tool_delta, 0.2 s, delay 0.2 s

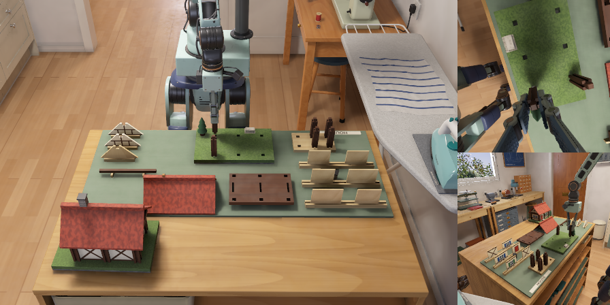R -49 955 1283, 1 100 -1, -1 -1 -100, 17. Base. Camera 1069, 0 66 75, 100 0 0

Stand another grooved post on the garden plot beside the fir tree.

R500500505500499500492
